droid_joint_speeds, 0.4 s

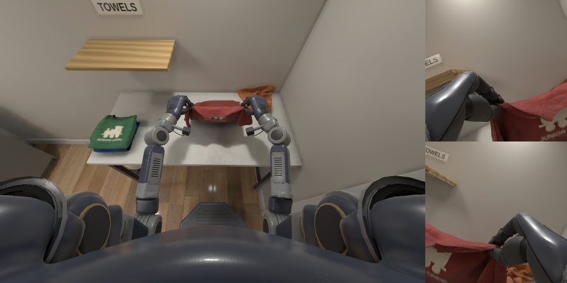R joints 12 4 -6 100 54 -31 -38, 576 -145 206, 65 38 -66, 70 4 71, 0, tips 15 38 125, 21 50 125, 7 48 126, -13 47 122, -28 49 109. L joints 12 4 -15 100 42 -25 -26, 576 103 207, 65 -38 -66, -70 4 -71, 0, tips 14 -41 125, 22 -51 126, 5 -51 126, -13 -47 121, -28 -49 109. Torso joints 630. Base. Head 0 60. Camera 100 0 695, 50 0 -87, 0 -100 0

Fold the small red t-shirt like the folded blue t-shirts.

[0.03, -0.37, 0.04, 0.05, 0.53, 0.09, -0.64, 1.00, 0.000, 0.000, 0.000, 0.000, 0.000, 0.000, 0.000, 0.000, 0.000, 0.000, 0.000, 0.000, 0.000, 0.000, 0.000, 0.02, -0.39, 0.05, 0.05, 0.62, 0.15, -0.76, 1.00, 0.000, 0.000, 0.000, 0.000, 0.000, 0.000, 0.000, 0.000, 0.000, 0.000, 0.000, 0.000, 0.000, 0.000, 0.000, 0.000, 0.000, 0.000, 0.000, 0.00, 0.00]
